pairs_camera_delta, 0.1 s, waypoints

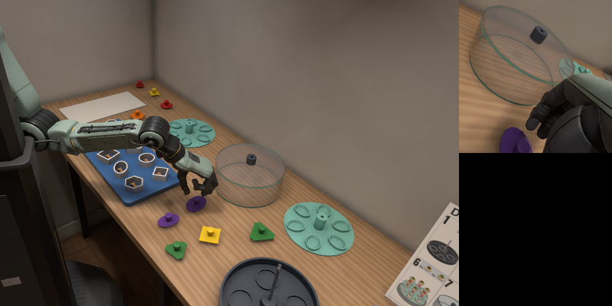R -108 116 1098, -11 81 58, 97 -3 22, 32, tips 19 31 149, 30 82 150, 8 82 150, -13 48 79. Base. Camera 812, 10 -81 -58

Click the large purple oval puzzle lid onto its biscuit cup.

position x=+3 y=+12 z=+8 rotation rx=-0.2 ry=-0.6 rz=-0.9 grip=+1 thumb thumb_x=+0 thumb_y=-1 thumb_z=+0 index index_x=+1 index_y=+1 index_z=+1 middle middle_x=+0 middle_y=+0 middle_z=+0 ring ring_x=+0 ring_y=+0 ring_z=+1 | base forward=+0 left=+0 turn_left=+0.0
